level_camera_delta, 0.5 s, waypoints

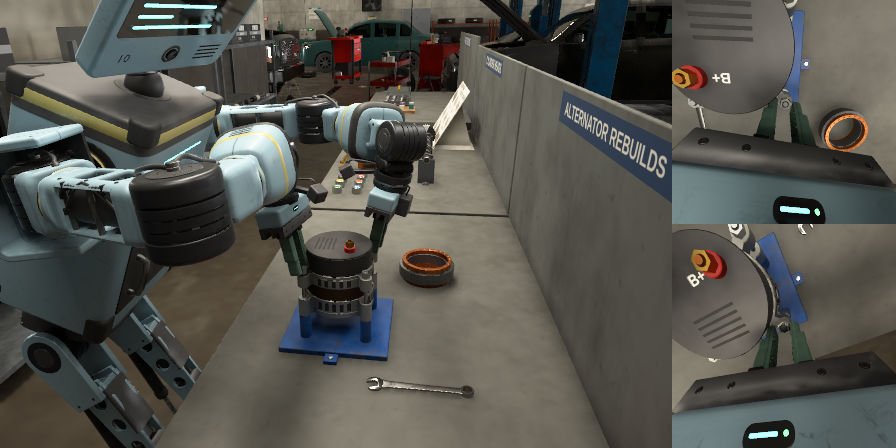R -75 399 778, 20 98 -9, -36 -1 -93, 19. L 69 397 864, -20 98 7, 35 0 94, 19. Base. Camera 1397, -1 38 92, 100 2 0

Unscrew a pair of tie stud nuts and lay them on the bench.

R501500494500422500481 L500499505500423499481
